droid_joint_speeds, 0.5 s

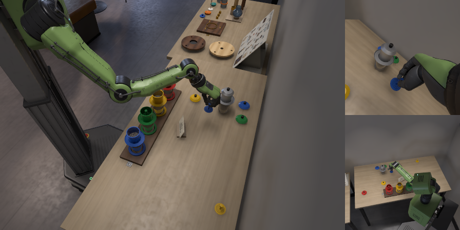R joints 30 19 76 -74 28, 631 -355 126, 0 0 -100, 84 -54 0, 4, tips 15 37 124, 24 54 125, 6 57 126, -10 42 57. Torso joints 785. Base. Camera 239 -972 900, 21 60 -77, 95 -33 0

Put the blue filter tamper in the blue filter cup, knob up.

[0.00, 0.00, -0.01, 0.00, 0.00, 1.00, 0.000, 0.000, 0.000, 0.000, 0.000, 0.000, 0.000, 0.000, 0.000, 0.000, 0.000, 0.000, 0.000, -0.030, 0.000, -0.060]
